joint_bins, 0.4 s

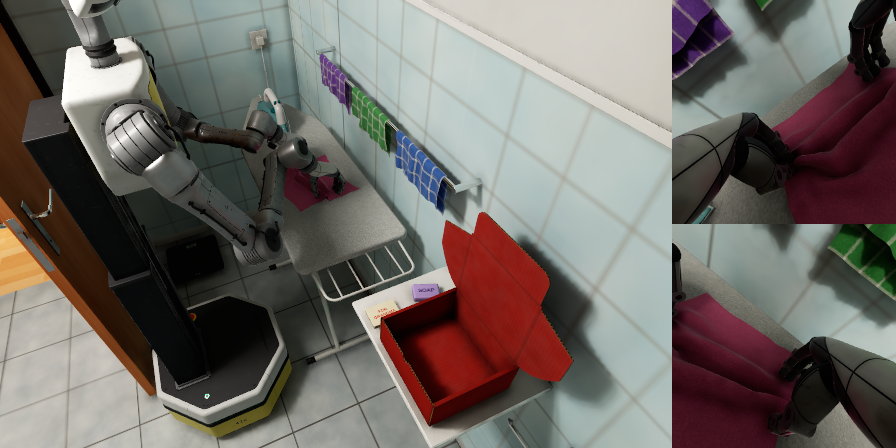R joints 24 11 -56 99 -4 -84 62, 551 10 41, -4 0 -100, 100 5 -4, 55, tips 13 15 134, 25 86 135, 7 87 135, -12 87 131. L joints 7 33 -42 115 -3 -73 56, 521 214 35, 2 1 -100, -100 -5 -2, 0, tips 18 -48 131, 25 -62 135, 7 -61 134, -11 -58 131. Torso joints 897. Base. Camera 183 -1079 999, 24 67 -70, 92 -39 -6

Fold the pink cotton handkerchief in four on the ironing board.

128 128 128 124 128 131 128 136 128 128 128 128 128 128 128 128 128 128 128 128 128 128 128 128 128 128 128 0 128 128 128 128 128 128 128 128 128 128 128 128 128 128 128 128
